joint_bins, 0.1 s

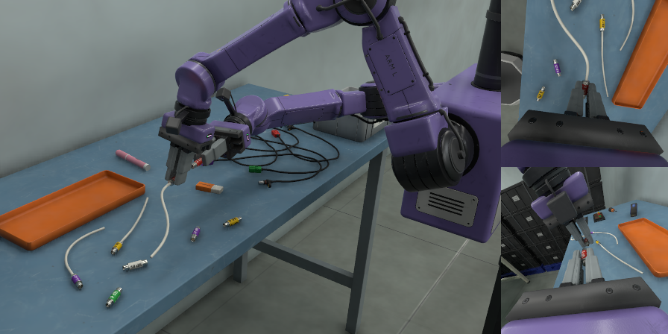R joints 75 -2 97 57 139 43 -85, 531 270 126, -8 98 -16, 99 6 -11, 11. L joints 153 -4 -15 102 17 -50 -84, 528 358 115, 15 16 -98, 98 11 17, 11. Torso joints 632. Camera -209 1218 660, 50 -76 -42, -82 -57 5

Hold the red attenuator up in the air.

128 128 128 129 128 128 128 0 114 131 125 114 130 119 136 0 128
